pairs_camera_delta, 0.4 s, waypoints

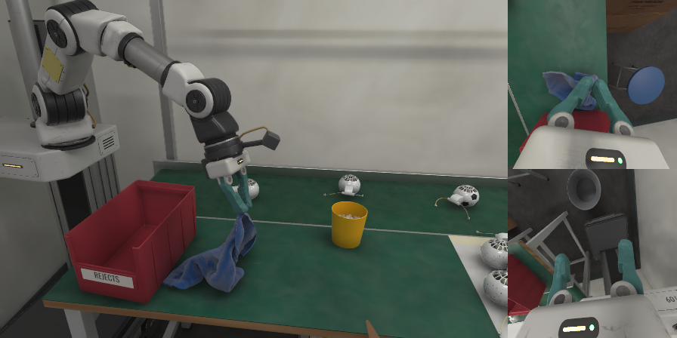R -679 56 645, 0 92 40, -97 -10 22, 72. L -20 63 615, 30 94 18, -45 30 -84, 1. Camera 490, 0 -92 -40

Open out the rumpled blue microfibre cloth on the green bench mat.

R: position x=+0 y=+0 z=+0 rotation rx=-0.1 ry=+0.0 rz=-0.1 | L: position x=-42 y=-102 z=-52 rotation rx=-3.3 ry=+8.5 rz=-3.4 grip=-1
